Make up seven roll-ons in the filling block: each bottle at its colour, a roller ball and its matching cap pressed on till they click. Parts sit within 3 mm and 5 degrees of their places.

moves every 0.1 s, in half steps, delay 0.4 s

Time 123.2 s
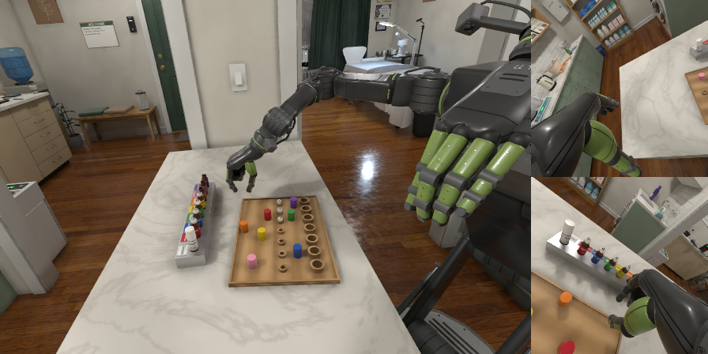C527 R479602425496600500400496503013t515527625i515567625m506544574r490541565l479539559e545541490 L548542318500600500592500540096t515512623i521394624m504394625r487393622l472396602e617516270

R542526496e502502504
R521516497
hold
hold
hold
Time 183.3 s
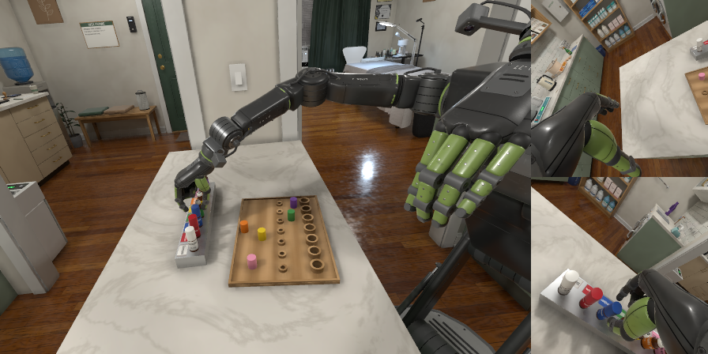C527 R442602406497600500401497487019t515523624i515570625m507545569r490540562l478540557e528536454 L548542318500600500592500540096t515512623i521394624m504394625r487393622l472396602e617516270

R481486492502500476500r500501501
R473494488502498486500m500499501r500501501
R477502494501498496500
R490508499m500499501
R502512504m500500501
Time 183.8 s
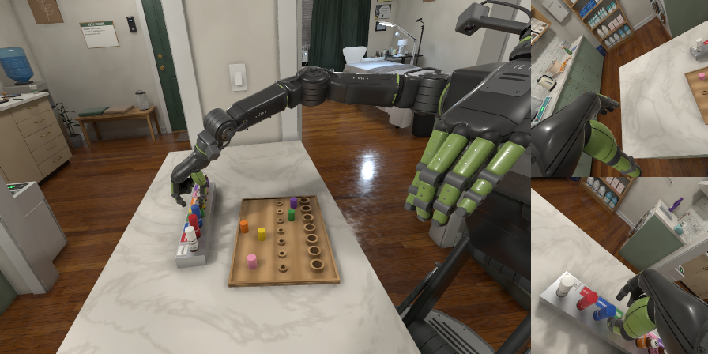C527 R441597406504600501401504488018t515524624i515570625m506545572r490539565l479539559e527535449 L548541318500600500592500540096t515512623i521394624m504394625r487393622l472396602e617516270

R506510505
R506512505
R505518504
R503518503
R502518504
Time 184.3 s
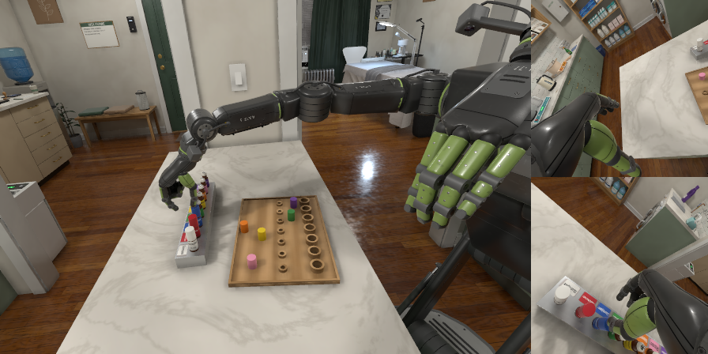C527 R436598404511599501401511487018t515523624i515570625m506543574r490540566l479539560e526541434 L548542317500600500592500540096t515512623i521394624m504394625r487393622l472396602e617516270

Rt499500501
hold
Rt498500501
R502512504t498499501
R502496504
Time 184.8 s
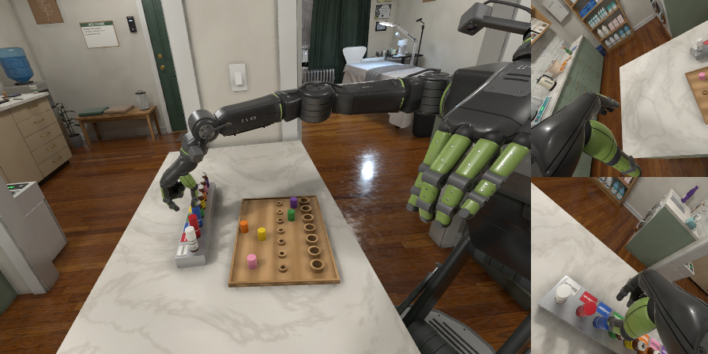C527 R436599404511599501401511487017t516524624i515570625m506544574r490540566l479539560e526542433 L548542317500600500592500540096t515512623i521394624m504394625r487393622l472396602e617516270

R502482504501502506500
R510482506501502514500
R528490507499500517500t501500499
R538496508496500517500
R534502503496500515500e510476553
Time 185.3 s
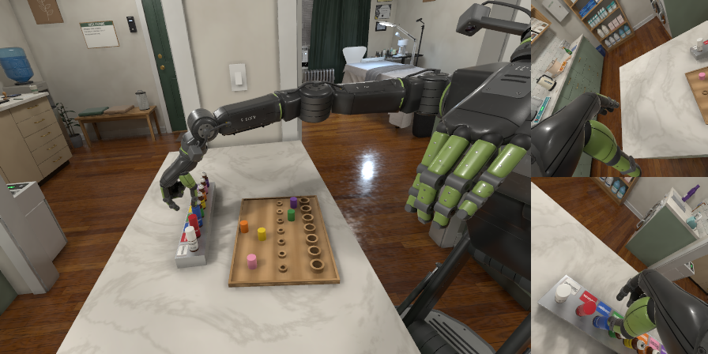C527 R436598404511599501401511487018t514524625i515570625m506544574r490540566l479539560e526541433 L547542317500600500592500540096t515512623i521394624m504394625r487393622l472396602e617516270

R523516498498498509500
R511524496
R505524497
R503516500
hold
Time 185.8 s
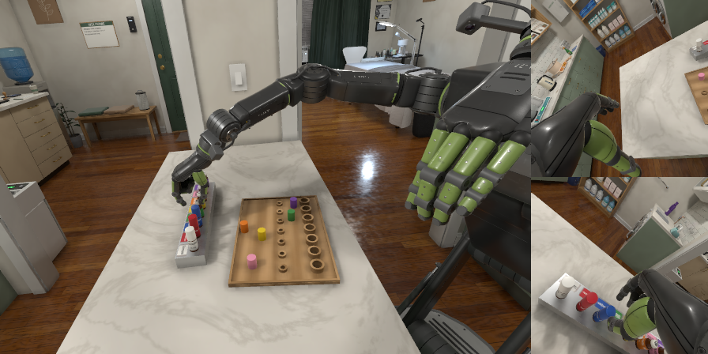C527 R442598406497600500401497488018t515524624i515570625m506544574r490540566l479539560e528533453 L548541318500600500592500540096t515512623i521394624m504394625r487393622l472396602e617516270

hold
hold
hold
Rt500504500i500494500
Ri500492500
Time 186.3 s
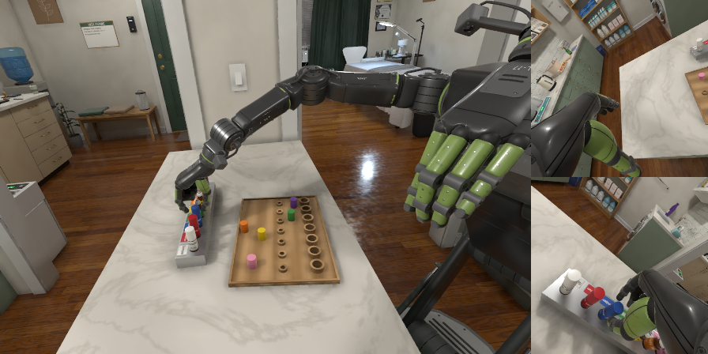C527 R442602405496600500401496487018t515524624i515570625m506544574r490540566l479539560e528535454 L548542318500600500592500540096t515512623i521394624m504394625r487393622l472396602e617516270

Rt500504500i500497500
Rt500504500i500496500
hold
Rt500504500
Rt500502499i500498499
Rt501506498i501494498m500500498r500500498l500500498
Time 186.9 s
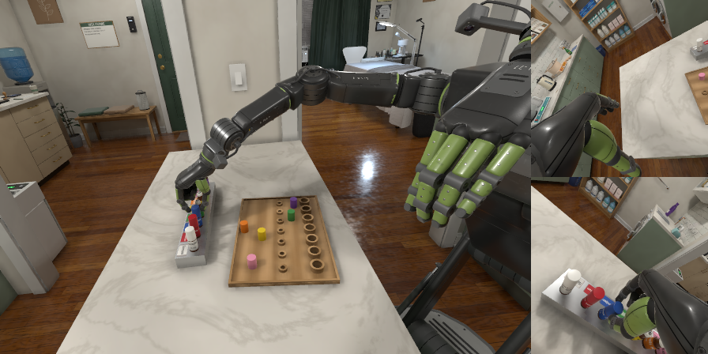C527 R442602405497600500401497487011t515528624i516564625m506544574r490540566l479539560e528535454 L548542318500600500592500540096t515512623i521394624m504394625r487393622l472396602e617516270

R503494500m500500497r500500497l501500497
R503484500t500506499m500500497
R503478500m500500497r500500497l501500497
R504484501m500500497r500500497
Rt501506499i500494499m500500497l500500498
R503496500m500500497r500500497l500500498
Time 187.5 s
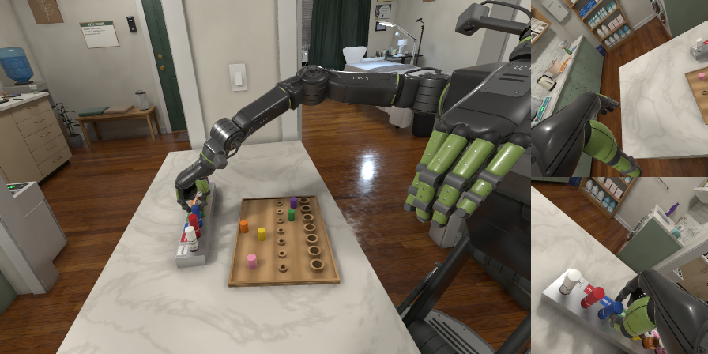C527 R442602405497600500401497487008t515530624i516563625m506544572r490540564l479539558e528534454 L548542318500600500592500540096t515512623i521394624m504394625r487393622l472396602e617516270

hold
Rt501507498i501493498m500500497r499501498l500501498
hold
R503502500
R503512500i501494498r500501499l500501499
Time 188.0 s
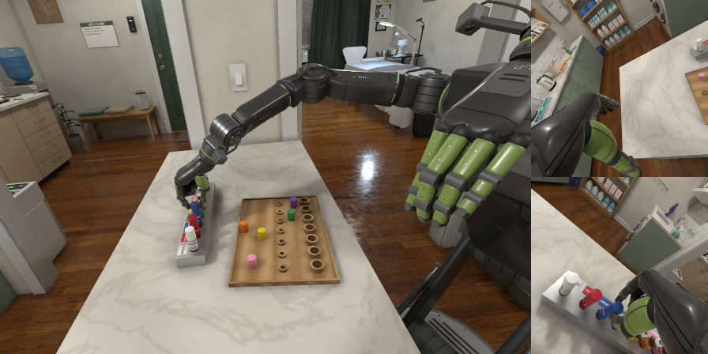C527 R442600405497600500401496487008t515530624i515563625m506544568r491540560l479539555e528533454 L548542318500600500592500540096t515512623i521394624m504394625r487393622l472396602e617516270

R503514500
hold
hold
hold
R504498501t501505499i501496499r500501500
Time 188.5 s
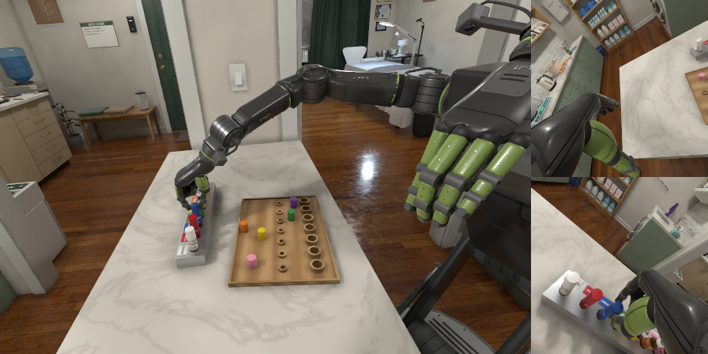C527 R442601405497600500401497487008t515530624i515562625m506544565r490541558l478540553e528534454 L548542318500600500592500540096t515512623i521394624m504394625r487393622l472396602e617516270

Rt500501500i500499500r500501500
R503498500t500499500i500501500r500499500
R503492500t500497500i500503500r500499500
R506476499500498500500t500495500i500505500m500500501
R513460500500496500500t500490500i499511500m500499504r500499504l500499502
R545464506500494500500t500492500i499509500m500500505l501497503
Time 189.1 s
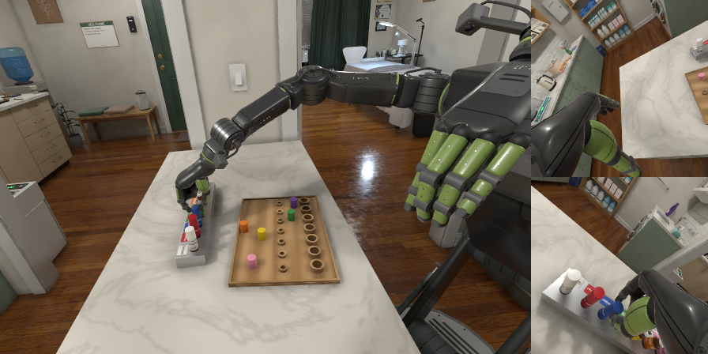C527 R442602405496600500401496487009t515530624i516563625m506544565r490542557l478541552e528535454 L548542318500600500592500540096t515512623i521394624m504394625r487393622l472396602e617516270

R578480510500494500500m500500506l500499505
R597498515500496500500m500500505r500500502
R604510516500496500500m500500504r500500502l500500503
R605516515500494500500r500500502
R603518513501494498500r500500502l501500502e529502556
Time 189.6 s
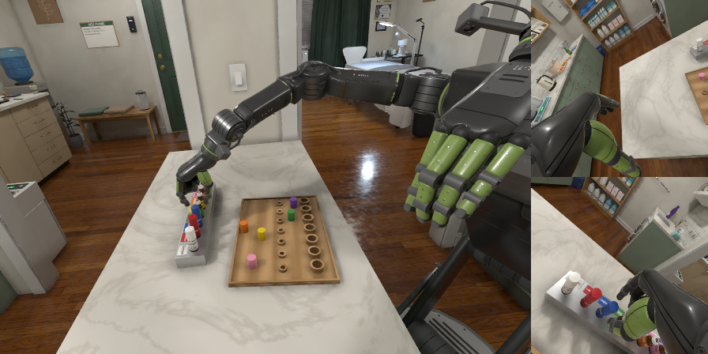C527 R448596406496600499401496484024t515520624i515574625m506543569r490540561l479539555e531529463 L547542317500600500592500540096t515512623i521394624m504394625r487393622l472396602e617516270

R603520513501494498500r500500502e530502551
R605522512500494497500r500500502e530518551
R605524512500494497500e528534547
R601526514501494498500e528530542
R592526512500494500500e526520535
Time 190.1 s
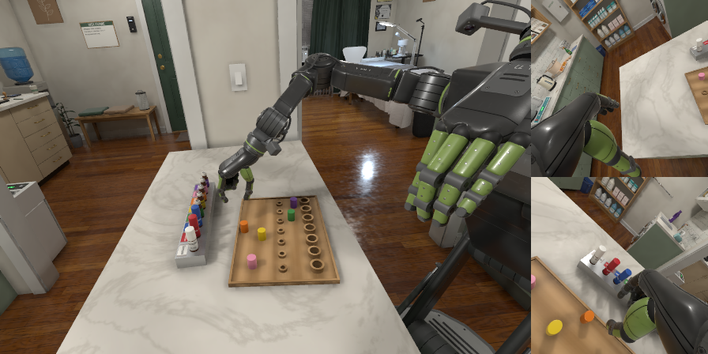C527 R476599410496600499402496479025t515519624i515575625m506543574r490540564l479539559e540529481 L548542318500600500592500540096t515512623i521394624m504394625r487393622l472396602e617516270

R580528510
R557524506501496498500
R533522504501498498500
R516512500
hold
